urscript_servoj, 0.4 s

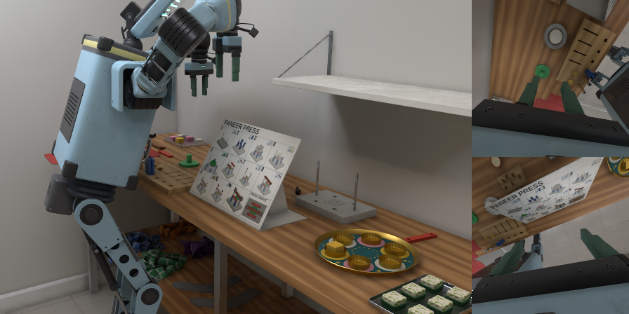R joints 16 121 40 121 -44 100 -133, 290 -321 441, 0 0 -100, 0 -100 0, 110. L joints 123 34 -78 118 110 -102 15, 365 116 328, 1 1 -100, -95 -30 -1, 42. Torso joints 468. Base. Camera -372 -1795 603, 41 87 -25, 91 -42 2
servoj([0.2806, 2.1168, 0.6929, 2.1135, -0.7676, 1.7408, -2.3139]) # right
rq_move(0) # right
servoj([2.1438, 0.5911, -1.3664, 2.0629, 1.9159, -1.7718, 0.2661]) # left
rq_move(157) # left
set_torso([0.468])
set_base([0.000, 0.000, 0.0000])

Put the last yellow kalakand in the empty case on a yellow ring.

servoj([2.0493, 0.7694, -1.3862, 2.0515, 1.8038, -1.7788, 0.0463]) # left
